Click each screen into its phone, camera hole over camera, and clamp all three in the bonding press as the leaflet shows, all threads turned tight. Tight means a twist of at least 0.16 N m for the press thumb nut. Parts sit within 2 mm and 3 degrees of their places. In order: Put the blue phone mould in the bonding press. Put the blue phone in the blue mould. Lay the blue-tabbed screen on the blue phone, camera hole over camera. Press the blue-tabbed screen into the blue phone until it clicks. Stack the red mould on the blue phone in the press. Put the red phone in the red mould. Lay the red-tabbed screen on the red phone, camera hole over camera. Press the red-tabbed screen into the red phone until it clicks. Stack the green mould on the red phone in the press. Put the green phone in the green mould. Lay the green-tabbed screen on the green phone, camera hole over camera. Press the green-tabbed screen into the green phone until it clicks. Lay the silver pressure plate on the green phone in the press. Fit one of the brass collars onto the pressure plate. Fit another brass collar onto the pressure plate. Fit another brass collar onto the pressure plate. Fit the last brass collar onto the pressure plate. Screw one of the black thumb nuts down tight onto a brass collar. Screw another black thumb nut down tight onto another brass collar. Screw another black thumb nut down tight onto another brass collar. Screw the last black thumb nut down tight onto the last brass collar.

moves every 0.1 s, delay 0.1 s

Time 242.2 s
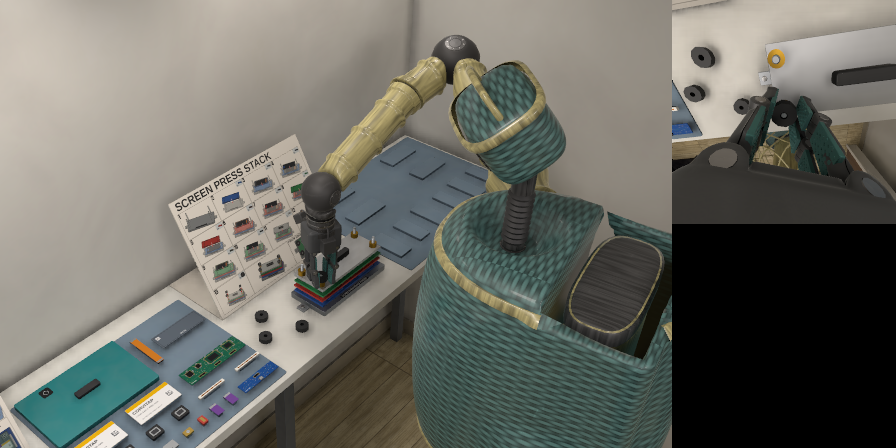C536 R496798612499600500591501541026e575701694

hold
R500499499501511500500
R500499499501523500500
R500499500500527499500
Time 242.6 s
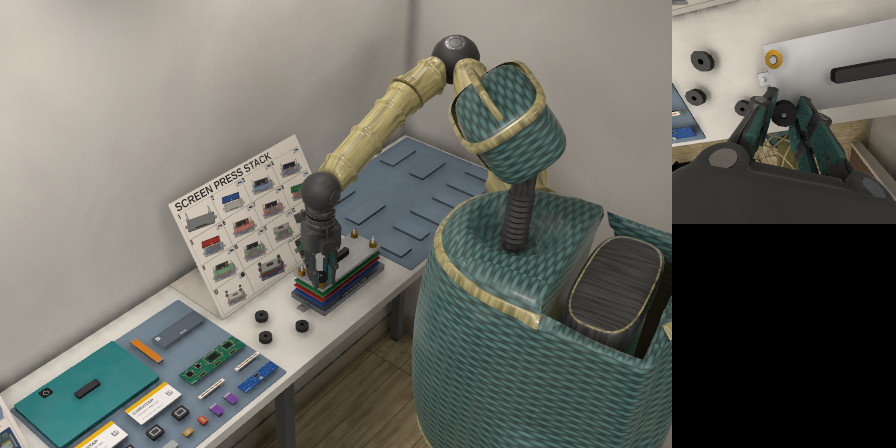C536 R496798612499600500595501530026e575700694

R500499500500526499500e499499499
R500499499501517500500
hold
hold
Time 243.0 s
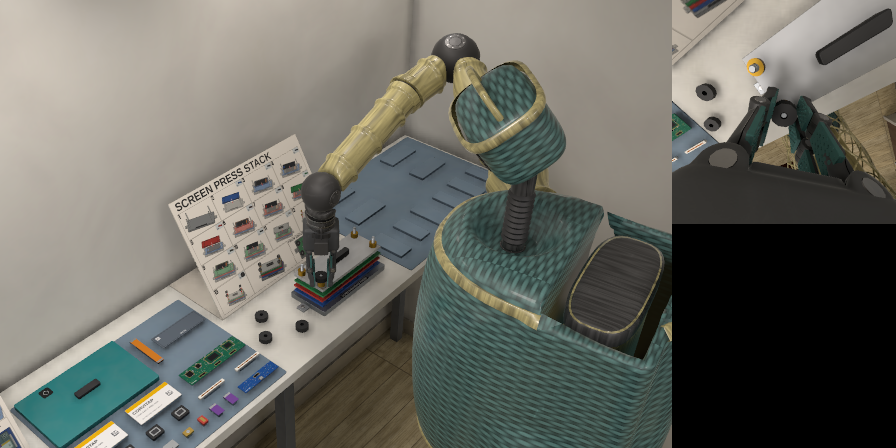C536 R496798612499600500600501501026e575700694

hold
R499498500500501499512
hold
R500499499
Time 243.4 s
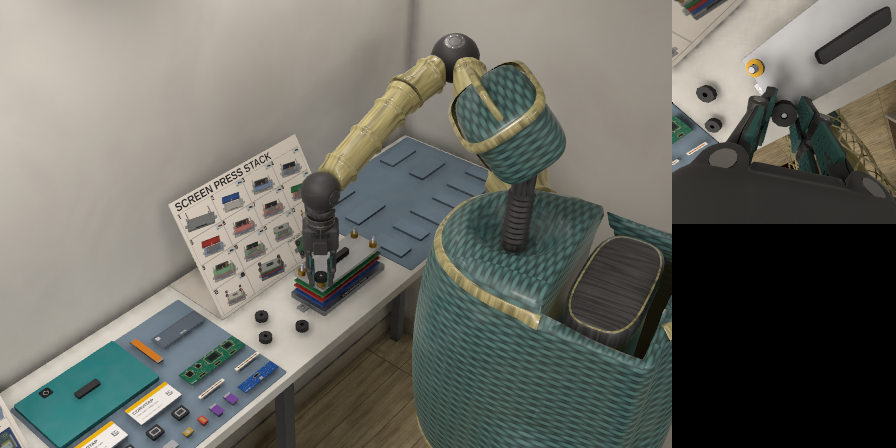C536 R495798612500600500600500500036e575700694

hold
hold
hold
R500496500
R500490500
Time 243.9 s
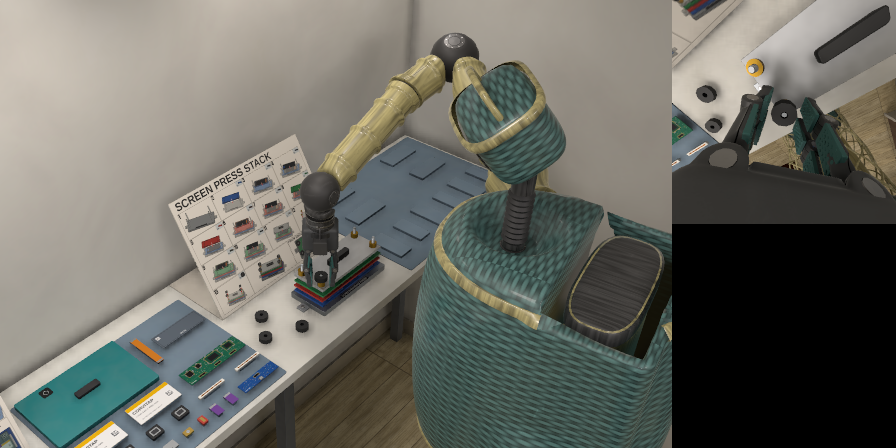C536 R496797612500600500600500500039e575699694

R500483499500498500500
R499476498500496500500
R498476497500492500505
R497482496500486500500e501496499
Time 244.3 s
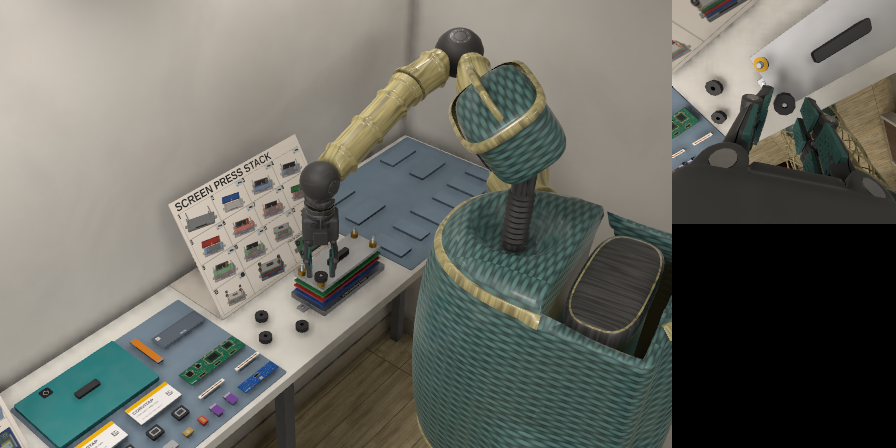C536 R495789612500600500600500504039e577696693

R497490494500479500500e496501499
R495495492500473500500e492501499
R494497490500467500500e488501497
R494500488500460500500e486505498
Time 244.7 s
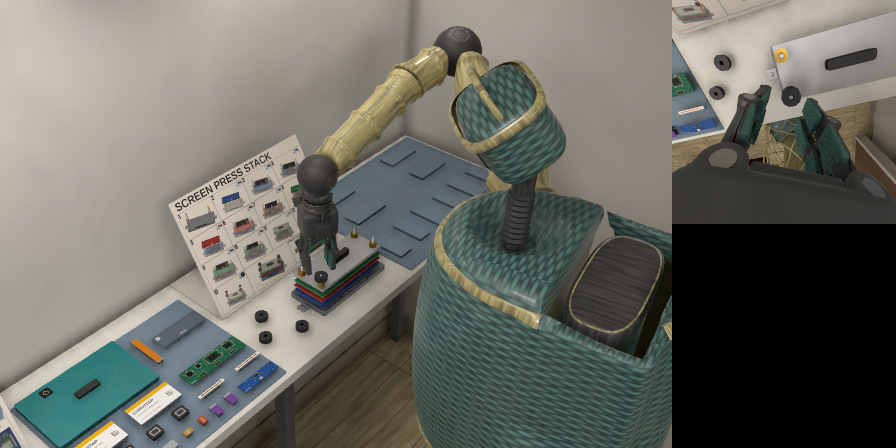C536 R493785609500600500589500545044e574695692

R493502487500455500500e484507498
R492503487500453500500e483507498
R492503487499452500500e483508497
R492503487499452500500e484508497
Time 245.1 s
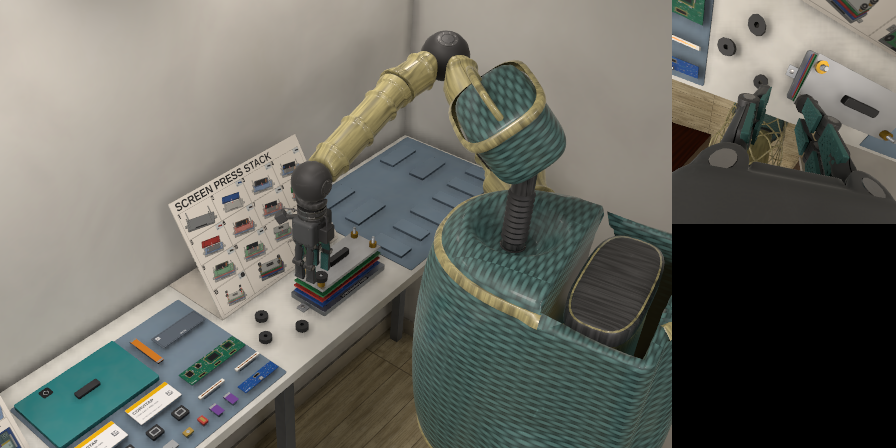C536 R491786604500600500548500588044e568697691

R493504487500452500500e483508497
R493503486500452500500e482509496
R493504487500455500500
R493505488500459500500
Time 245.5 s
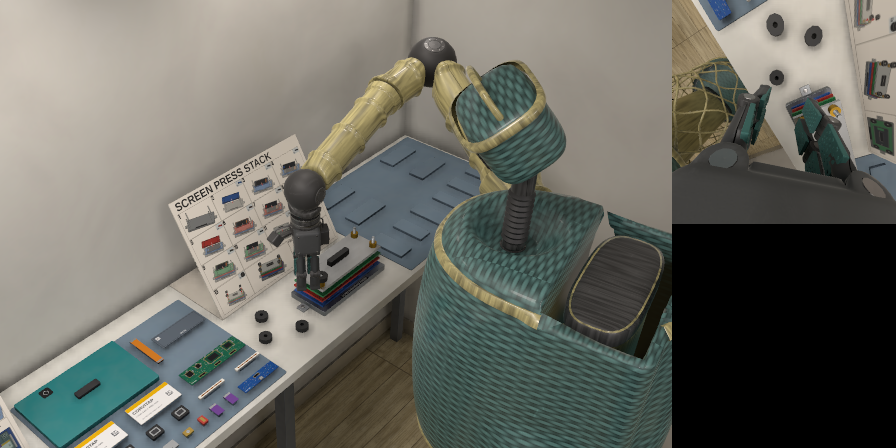C536 R487788597500600500470500595044e559702690

R494506490499465500500
R496508492499472500500
R497512494500478500500e490511499
R498518495500483500500
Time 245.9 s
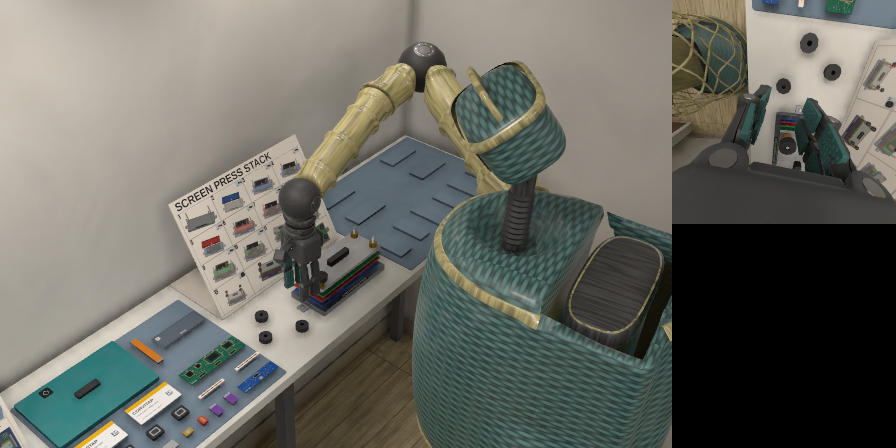C536 R485792594500600500432500573044e554705688

R498525497500489500500
R499530499500495500500
R500532499
R500530500e493519501
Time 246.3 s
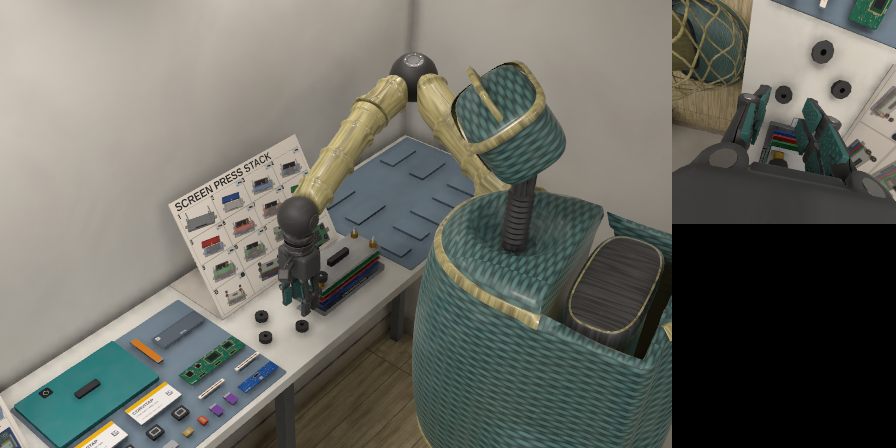C536 R484802593500600500424500565044e550710688

R500524500
R501514500
R501506499
hold
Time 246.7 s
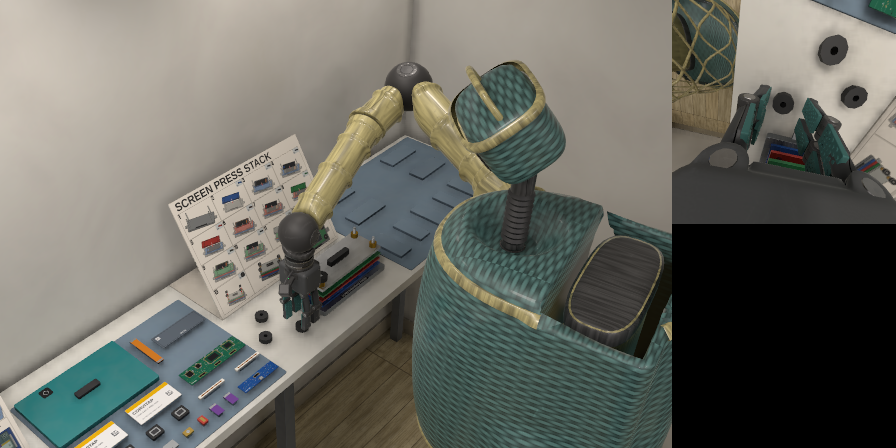C536 R484811593500600500424500566044e548716688

hold
hold
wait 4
R500506500
R500511500
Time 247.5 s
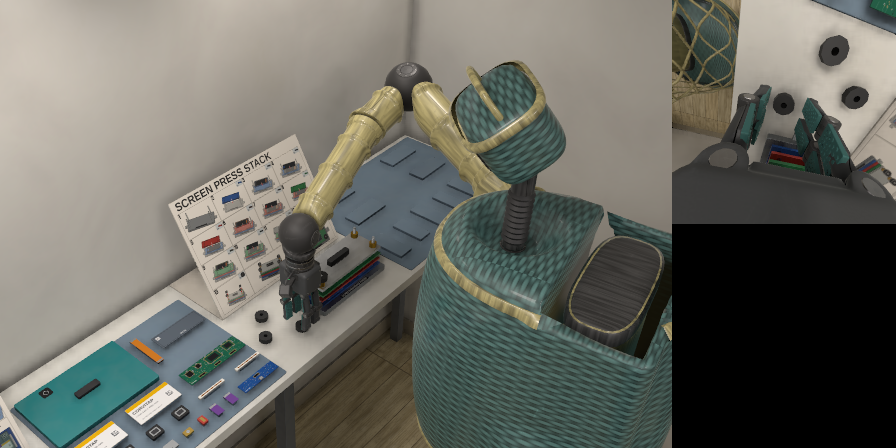C536 R484811593500600500425500566044e548716688

R501513500
R501512499
R501510499
R500507500
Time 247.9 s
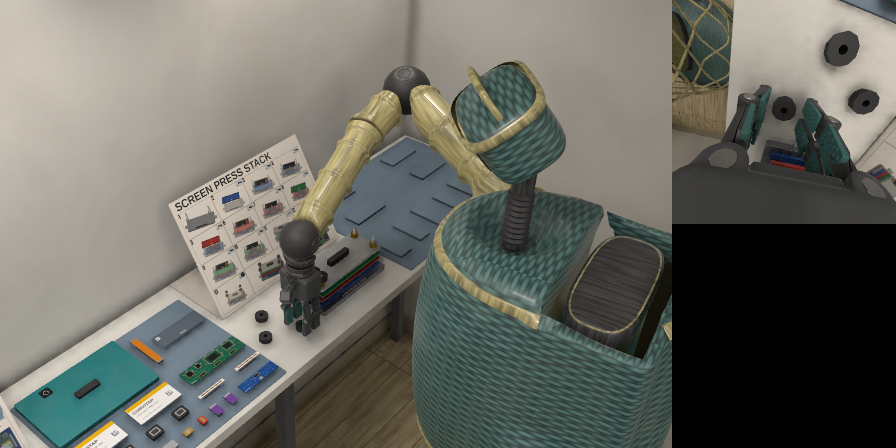C536 R485816593500600500425500566044e547719688

hold
hold
R500500499500500500474
hold
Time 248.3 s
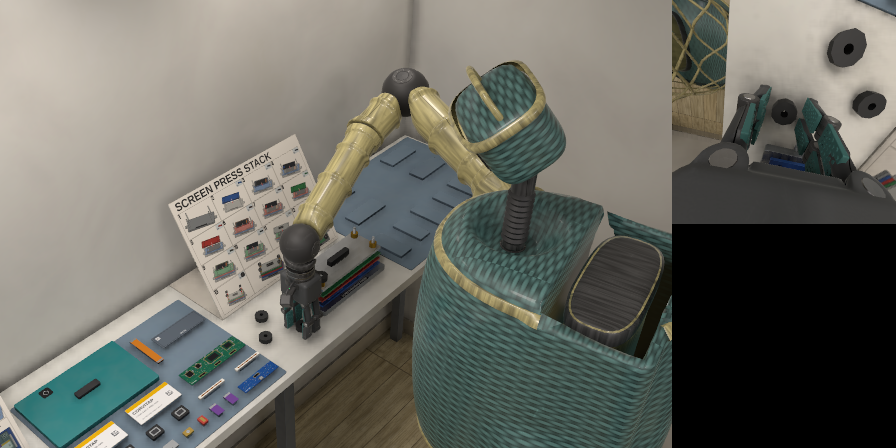C536 R485818593500600500425500566044e546720688

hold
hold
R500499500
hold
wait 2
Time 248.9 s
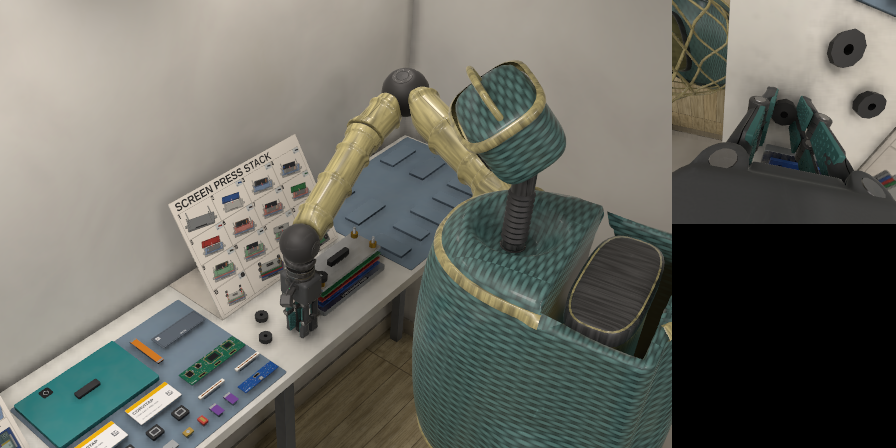C536 R485818593500600500425500566027e546720688

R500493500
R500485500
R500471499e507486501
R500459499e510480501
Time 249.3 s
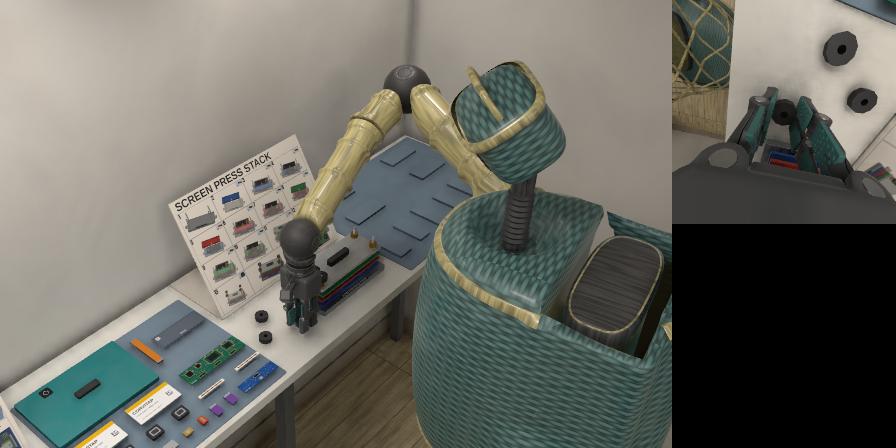C536 R485814593500600500425500566027e547718688

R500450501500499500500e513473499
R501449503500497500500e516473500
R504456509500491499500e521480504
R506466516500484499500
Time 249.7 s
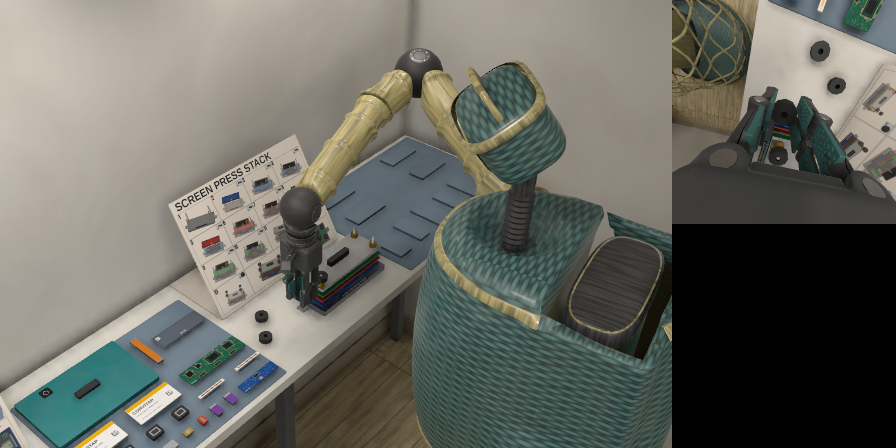C536 R486791595500600500420500560028e556705689

R509479525500477500500
R513489532500470500500
R516497538500465499500
R517502541500462499500e545517516
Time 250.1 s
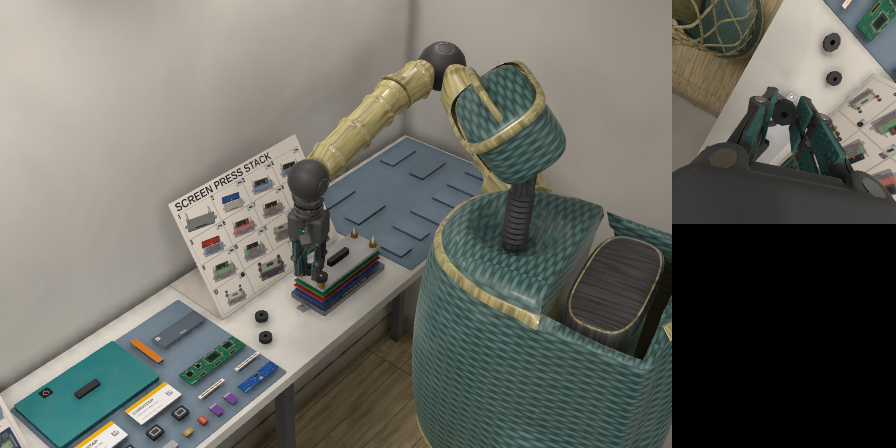C536 R491785608500600500402500522027e572706695

R518504542500460500500e548520515
R518504542501460500500e546519512
R518504542501460500500e546515509
R517504541500460499500e543514506
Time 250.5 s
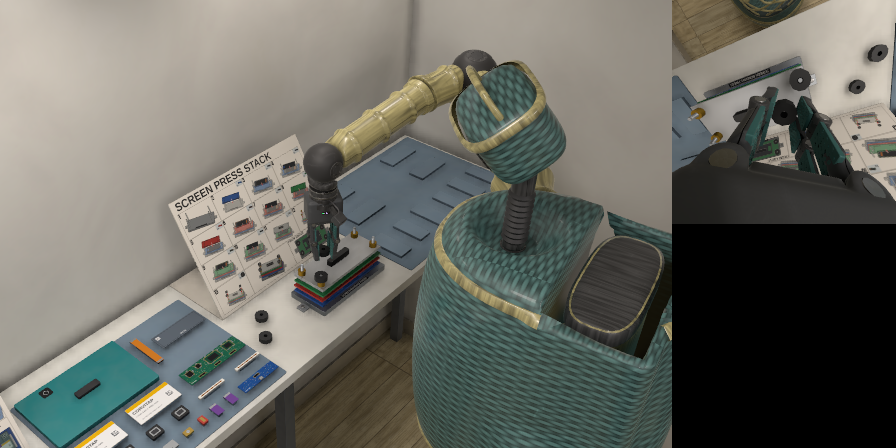C536 R498786624500600500405499470027e588713700

R517504541500461499500
R517504541501461500500
R517504541501461500500
R516503538500462500500
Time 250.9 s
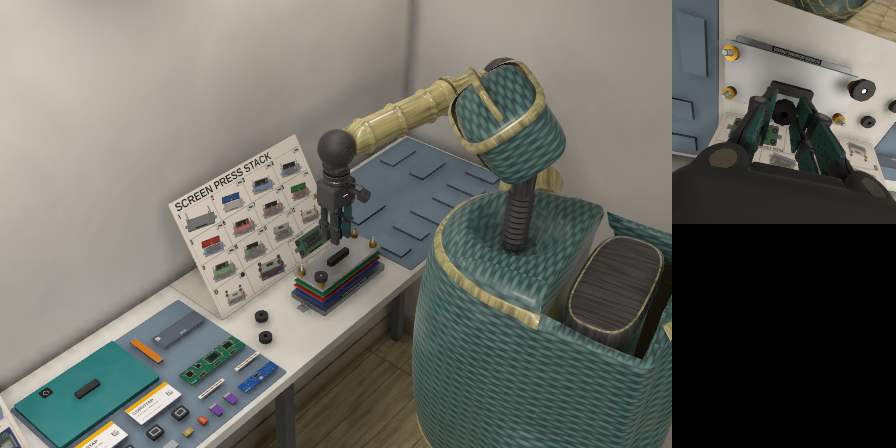C536 R505788642500600500438500422027e608719702

R514503535500466500500
R512503529501472500500
R509503522501478500500e519510499
R505504514501486500500
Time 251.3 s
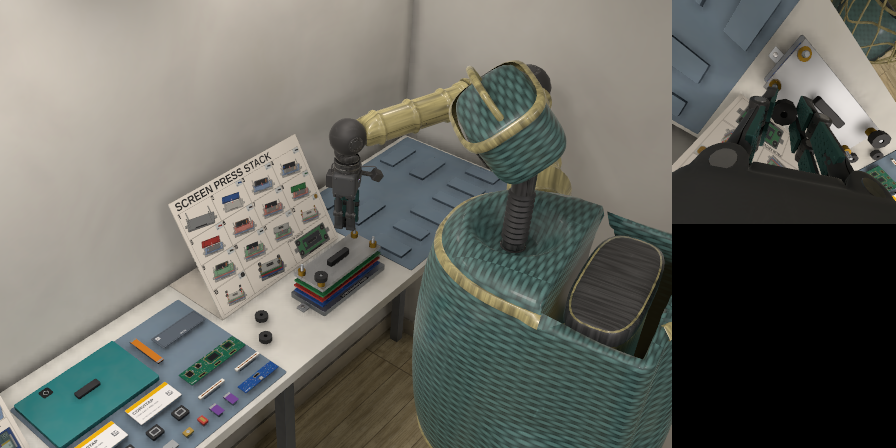C536 R512789658500600500484500401027e624724701

R502506506500493500500
R501505501
hold
hold
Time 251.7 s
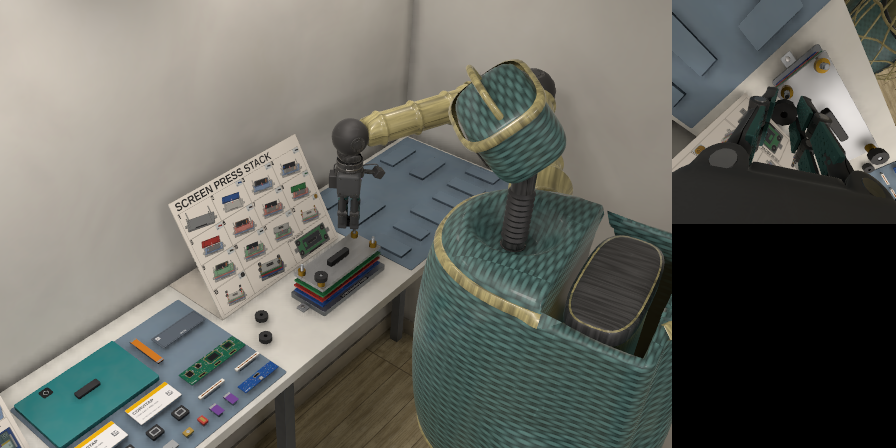C536 R512791660500600500490500400027e626726701

hold
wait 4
R502500499
R506501499
R508502499
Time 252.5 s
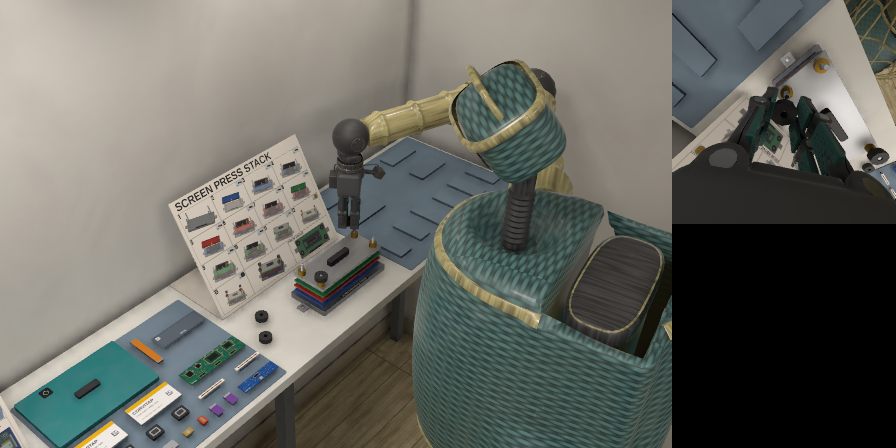C536 R513792660500600500490500401027e627726701

R507502499
R505502499
R503502499
R501503499
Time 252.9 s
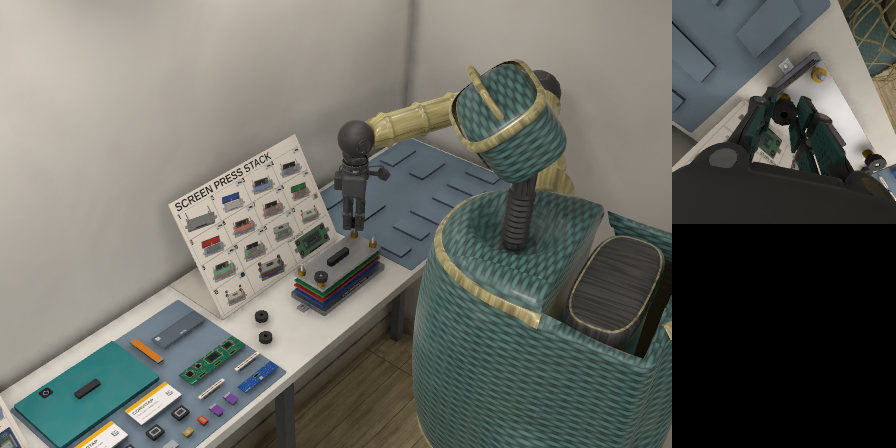C536 R516792659500600500490500401027e629727700

R500504499
R500504499
R500503499
hold
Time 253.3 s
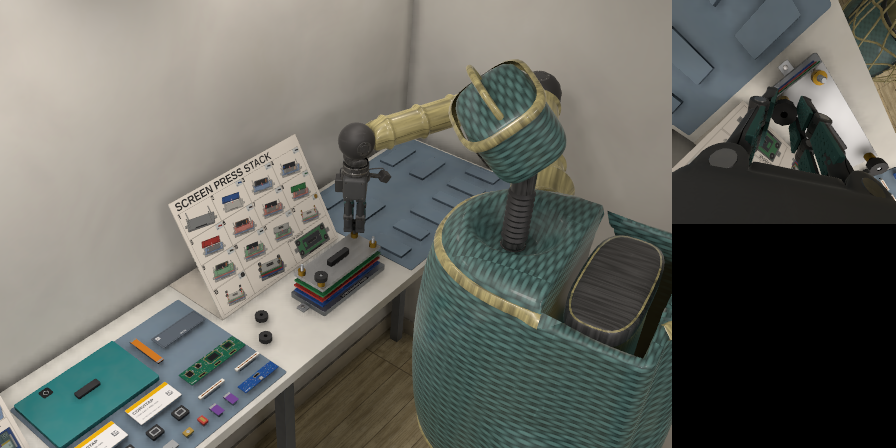C536 R516794659500600500490500401027e629727700

hold
hold
hold
R500500500
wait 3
R499502499
R499505499
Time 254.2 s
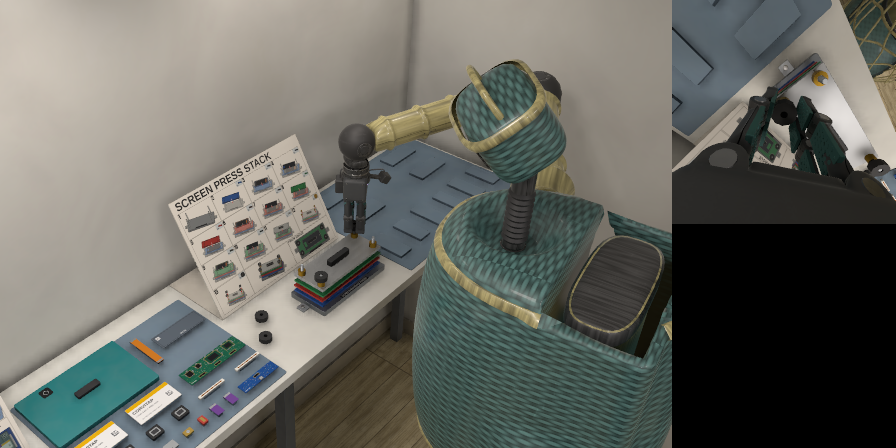C536 R516795659500600500490500401027e630727700

R500505499
hold
R500502499
R500502499501502499500
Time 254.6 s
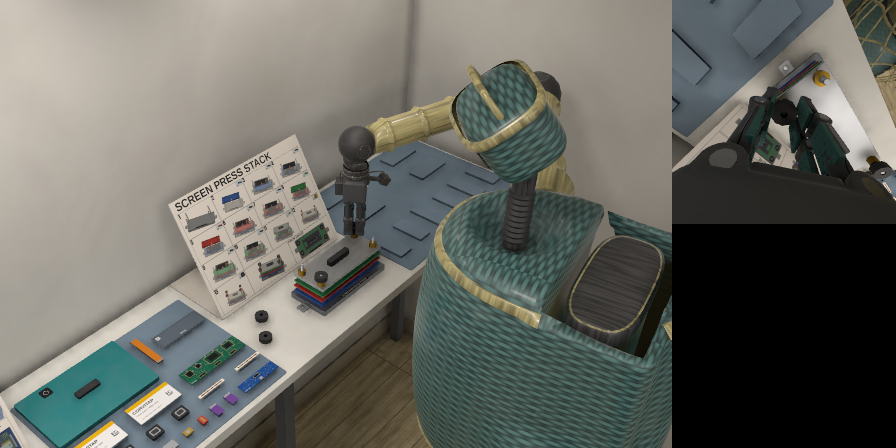C536 R516796659499600500490500401027e629728700

R500502499501512499500
R500502499500525500500
R500502499500537500500
R500502499501546499500
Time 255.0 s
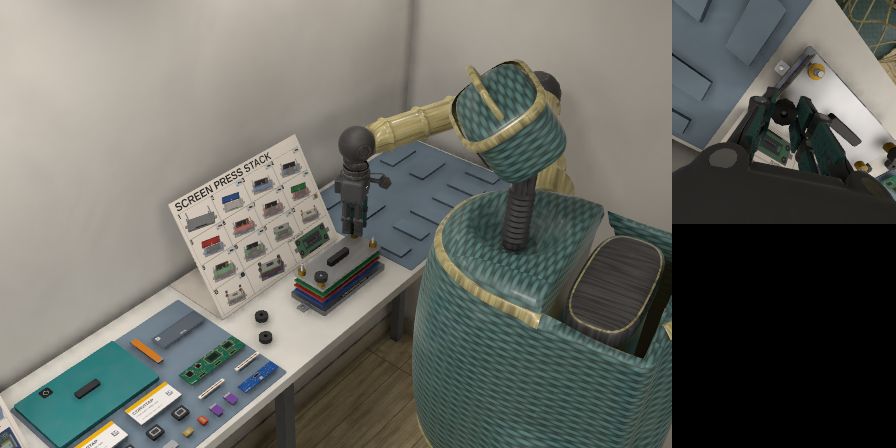C536 R516796659499600500465500406027e629727700

R500502499501550499500e500502501
R500501499501551500500
R500501499501551499500
R500501499500551499500
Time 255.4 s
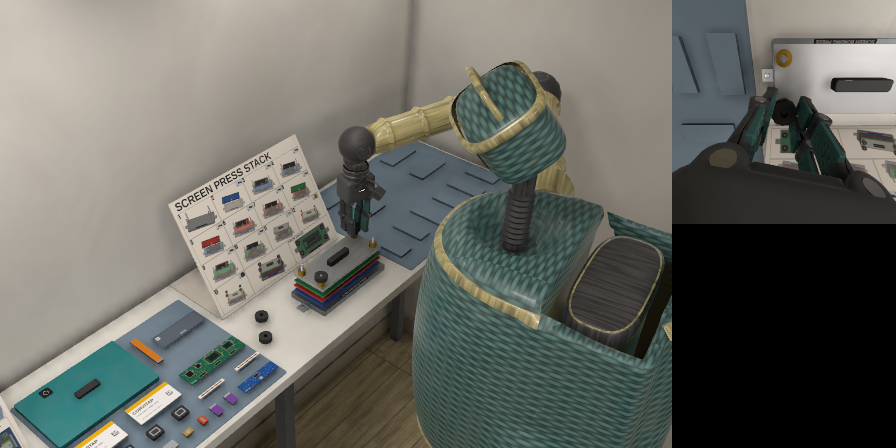C536 R516796659499600500411500455027e629727700

R500501499500551500500
R500501499500551499500e497502500
R500501499500551499500
R500501499500551500500
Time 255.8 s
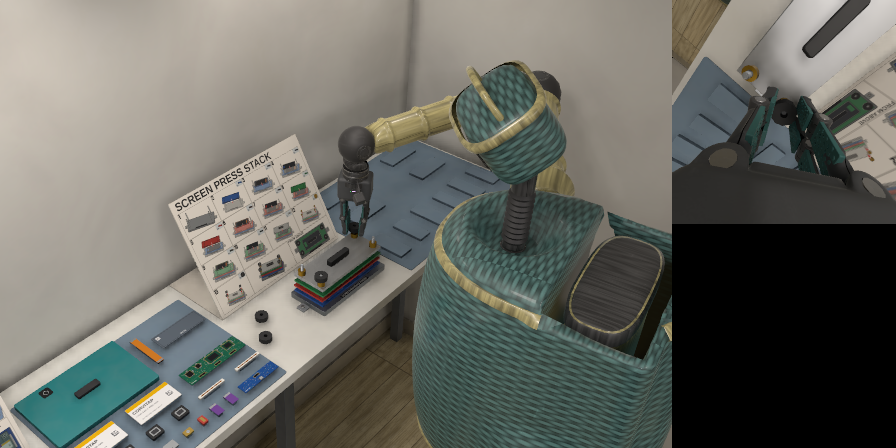C536 R516796659500600500404500528027e629727700

R500501499500551499500
R500501499500551499500e497501500
R499501499500551500500
R500501499500551500500
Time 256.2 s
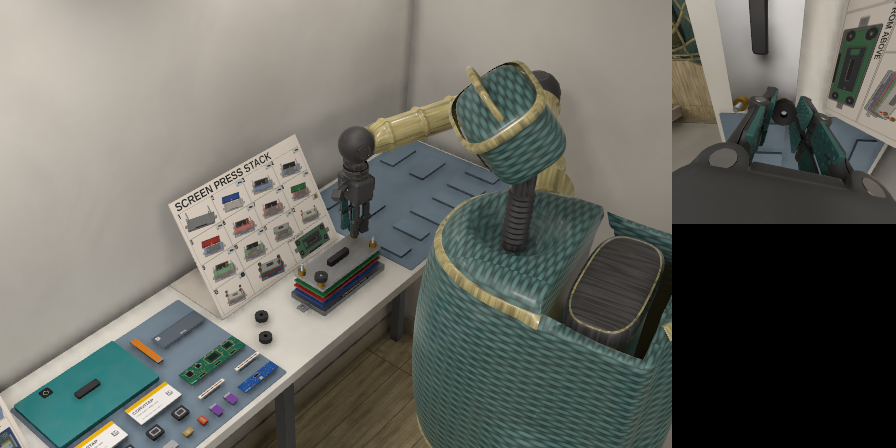C536 R516796659500600500459500591027e629727700

R500501499501551499500
R500501499500551499500e498500500
R499501499500551500500
R500501499501551500500
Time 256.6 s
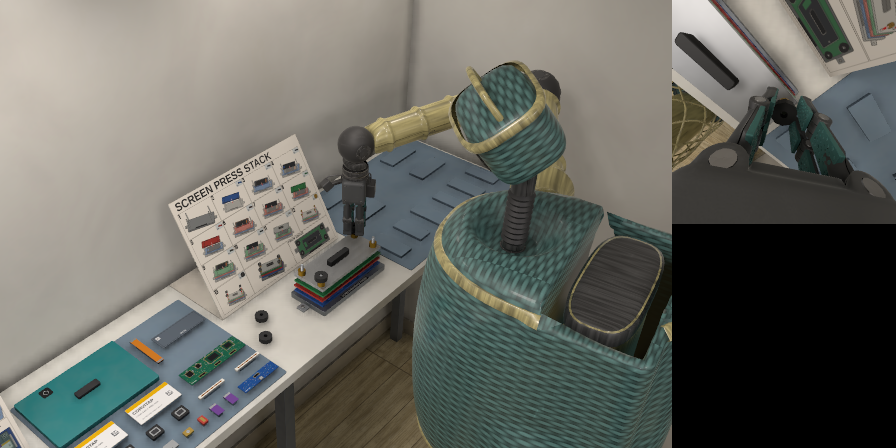C536 R516796659500600500533500594027e629726700

R500501499501550500500e499501500
R500501500501550500500
R500501500501551500500
R500501500501551500500
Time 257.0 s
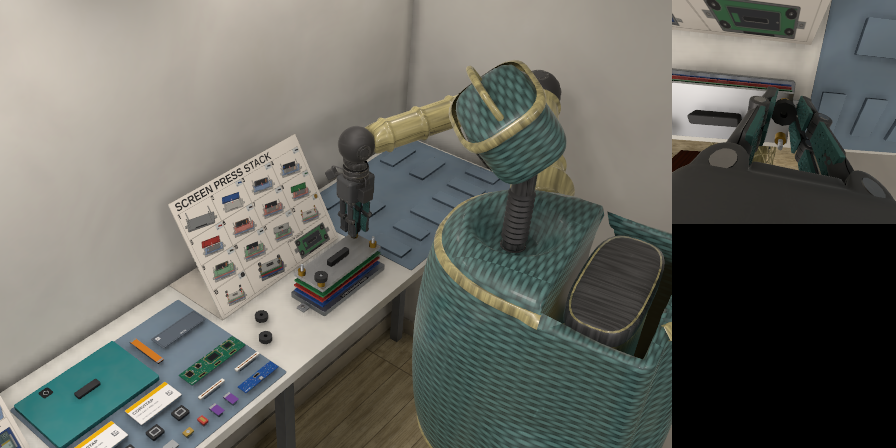C536 R516796659500600500589500546027e629726700

R500501500501551499500e500502501
R500501500501551499500
R500501500501550499500
R500501500500543499500
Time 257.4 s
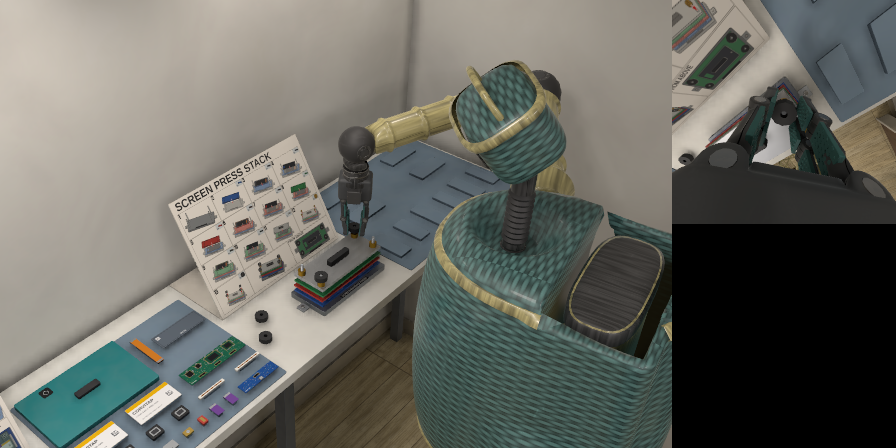C536 R516796659500600500598500481027e629727700

R500501500500534499510
R500501499500511499500
R500501499500486500500
R500500499500467500500e499503500
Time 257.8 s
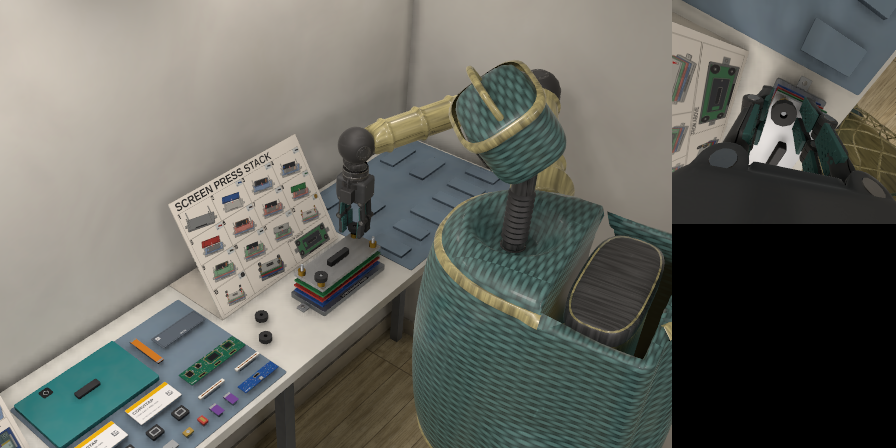C536 R516797659500600500590500455037e629726700

R500499499500455500500
R499500500500450500500
R499500500500450500500
R500500499500450500500e499503500
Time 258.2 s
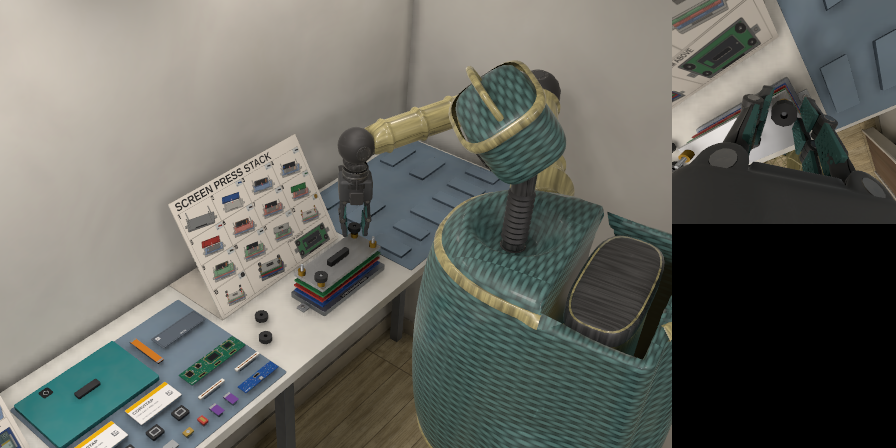C536 R516797659500600500597500525037e629726700

R500499499500449500500
R500500500499449500500
R500500500499450500500
R500499499500450500500
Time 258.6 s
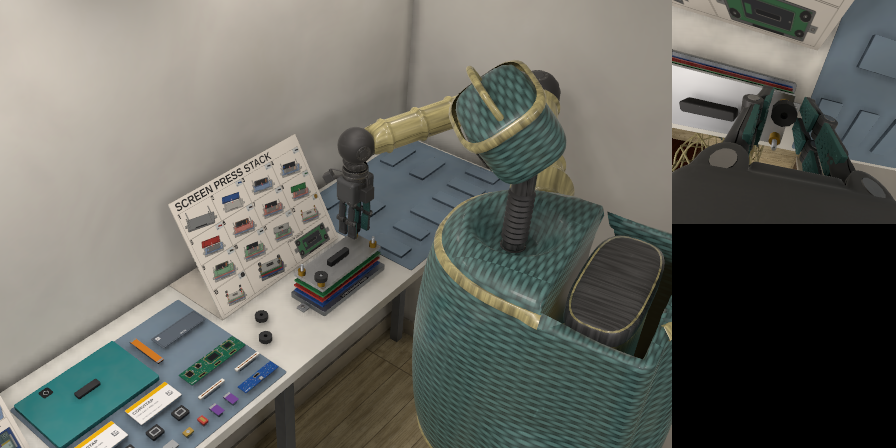C536 R516797659500600500561500579037e629727700

R500499499500450500500e499501500
R500500499500450500500
R500500500500450500500
R500499500500449500500
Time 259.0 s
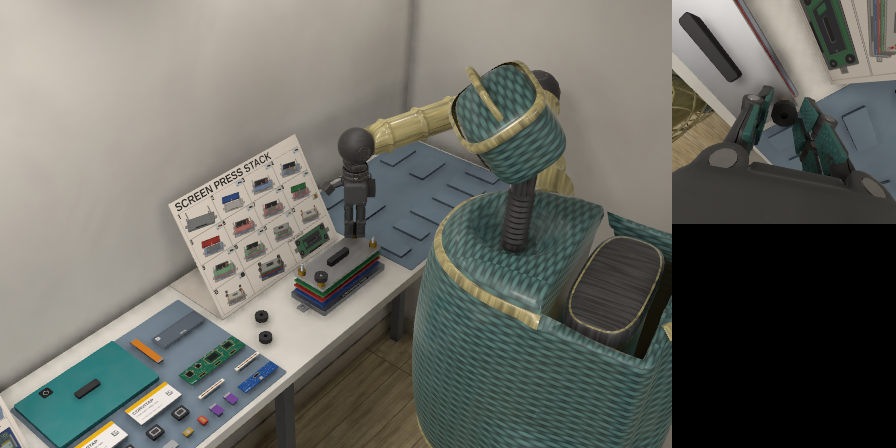C536 R516797659500600500490500599037e629727700

R500499499499449500500e500504500
R500500499499450500500
R500501500500450500500
R499500500500449500500
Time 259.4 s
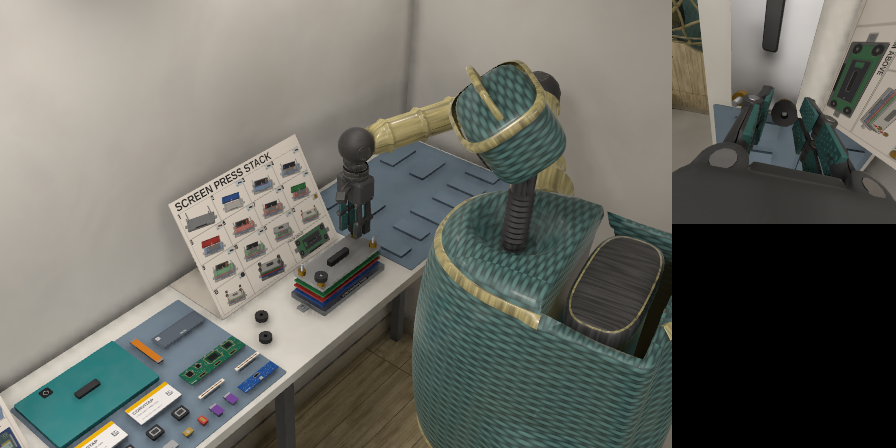C536 R516797659500600500418500557037e629727700

R499499499500450500500
R500499499500450500500e500502500
R500500499500450500500
R500500500500449500500
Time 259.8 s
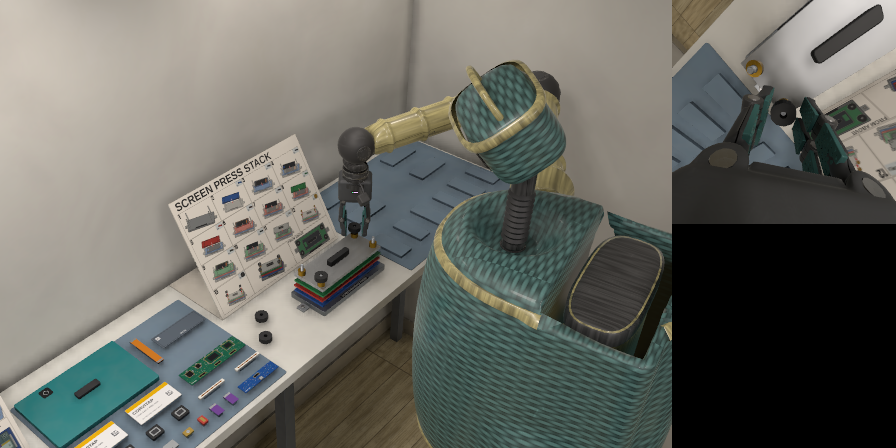C536 R516797659500600500400500494037e629727700

R500499500500449500500
R500499499500450499500e501502501
R500500499499450499500
R500500499499450500500
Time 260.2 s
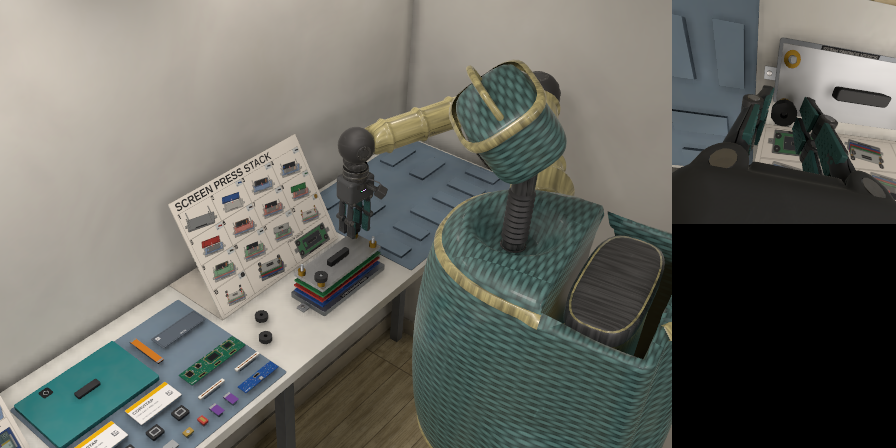C536 R516797659500600500432500427037e629727700

R500500500500455500500
R500500499500464500480
R499499499500477500500
R499499500500490500500
